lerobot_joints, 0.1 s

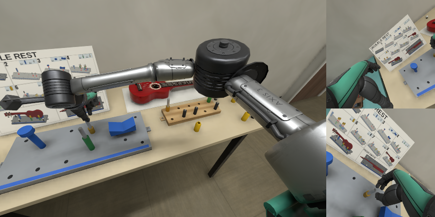R joints 102 7 -99 89 -126 78 -92, 535 103 116, 6 -1 -100, 100 1 6, 11, tips 14 34 125, 24 59 126, 6 62 125, -10 42 56, -22 42 51. L joints 4 90 36 109 89 -86 19, 448 420 325, 0 -1 -100, -100 0 0, 96, tips 15 12 123, 21 -106 124, 4 -106 125, -13 -107 122, -28 -104 102. Torso joints 237. Base. Head -20 36. Camera 140 -29 471, 68 -28 -68, -34 -94 5
{"right_j1.pos": 102.0, "right_j2.pos": 7.1, "right_j3.pos": -99.0, "right_j4.pos": 89.0, "right_j5.pos": -126.2, "right_j6.pos": 78.2, "right_j7.pos": -91.7, "right_grip.pos": 12, "right_thumb_x.pos": 14.4, "right_thumb_y.pos": 34.4, "right_thumb_z.pos": 124.6, "right_index_x.pos": 24.5, "right_index_y.pos": 59.3, "right_index_z.pos": 125.7, "right_middle_x.pos": 6.4, "right_middle_y.pos": 62.3, "right_middle_z.pos": 125.1, "right_ring_x.pos": -9.8, "right_ring_y.pos": 42.0, "right_ring_z.pos": 56.1, "right_little_x.pos": -21.9, "right_little_y.pos": 41.7, "right_little_z.pos": 50.7, "left_j1.pos": 4.3, "left_j2.pos": 90.2, "left_j3.pos": 35.8, "left_j4.pos": 108.7, "left_j5.pos": 89.0, "left_j6.pos": -85.6, "left_j7.pos": 19.0, "left_grip.pos": 100, "left_thumb_x.pos": 15.0, "left_thumb_y.pos": 12.0, "left_thumb_z.pos": 123.1, "left_index_x.pos": 21.1, "left_index_y.pos": -105.7, "left_index_z.pos": 124.2, "left_middle_x.pos": 4.0, "left_middle_y.pos": -106.2, "left_middle_z.pos": 125.3, "left_ring_x.pos": -12.5, "left_ring_y.pos": -106.9, "left_ring_z.pos": 121.5, "left_little_x.pos": -28.1, "left_little_y.pos": -104.4, "left_little_z.pos": 102.2, "t1.pos": 236.6, "forward.pos": 0.0, "left.pos": 0.0, "turn_left.pos": 0.0, "pan.pos": -19.9, "tilt.pos": 35.9}

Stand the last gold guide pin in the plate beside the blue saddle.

{"right_j1.pos": 103.7, "right_j2.pos": 14.7, "right_j3.pos": -98.3, "right_j4.pos": 95.1, "right_j5.pos": -124.7, "right_j6.pos": 77.8, "right_j7.pos": -93.8, "right_grip.pos": 32, "right_thumb_x.pos": 15.3, "right_thumb_y.pos": 23.9, "right_thumb_z.pos": 124.8, "right_index_x.pos": 23.5, "right_index_y.pos": 69.7, "right_index_z.pos": 125.9, "right_middle_x.pos": 6.4, "right_middle_y.pos": 70.3, "right_middle_z.pos": 125.1, "right_ring_x.pos": -9.8, "right_ring_y.pos": 42.0, "right_ring_z.pos": 61.1, "right_little_x.pos": -20.9, "right_little_y.pos": 39.7, "right_little_z.pos": 56.7, "left_j1.pos": 4.2, "left_j2.pos": 90.3, "left_j3.pos": 35.8, "left_j4.pos": 108.7, "left_j5.pos": 89.0, "left_j6.pos": -85.5, "left_j7.pos": 19.1, "left_grip.pos": 100, "left_thumb_x.pos": 15.0, "left_thumb_y.pos": 12.0, "left_thumb_z.pos": 123.1, "left_index_x.pos": 21.1, "left_index_y.pos": -105.6, "left_index_z.pos": 124.2, "left_middle_x.pos": 4.0, "left_middle_y.pos": -106.2, "left_middle_z.pos": 125.3, "left_ring_x.pos": -12.6, "left_ring_y.pos": -106.9, "left_ring_z.pos": 121.5, "left_little_x.pos": -28.1, "left_little_y.pos": -104.4, "left_little_z.pos": 102.2, "t1.pos": 236.6, "forward.pos": 0.0, "left.pos": 0.0, "turn_left.pos": 0.0, "pan.pos": -19.9, "tilt.pos": 35.9}
